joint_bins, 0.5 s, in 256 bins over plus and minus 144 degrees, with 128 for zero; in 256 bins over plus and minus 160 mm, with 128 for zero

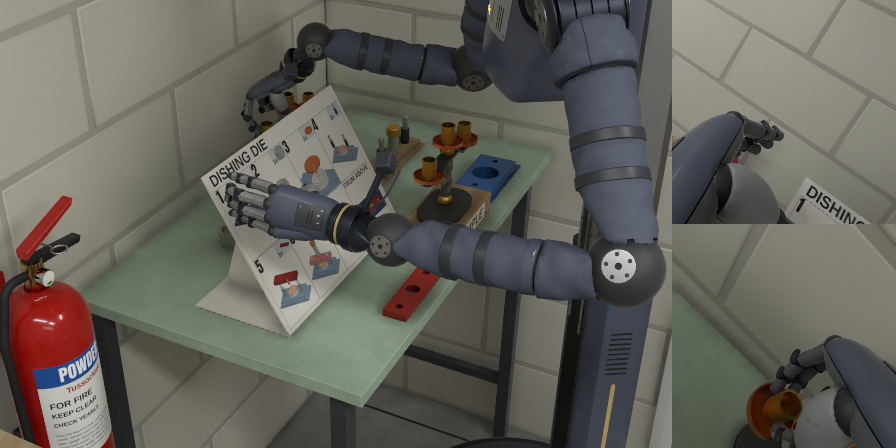R joints -2 22 11 101 13 -66 15, 490 -416 133, 0 0 -100, 94 -34 0, 24, tips 7 27 122, 24 65 124, 6 67 124, -9 41 57, -22 40 52. L joints -9 41 -23 113 19 7 82, 477 132 303, 36 -91 -18, -90 -29 -32, 96, tips 15 12 123, 21 -106 124, 4 -106 125, -13 -107 122, -28 -104 102. Torso joints 944. Base. Camera 451 1397 989, -5 -86 -51, -100 6 -2

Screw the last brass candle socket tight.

128 128 128 129 128 127 128 87 133 127 130 128 131 129 128 128 129 127 127 133 128 127 131 128 128 128 128 128 128 128 255 128 128 128 128 128 128 128 128 128 128 128 128 128 128 128 128 128 128 128
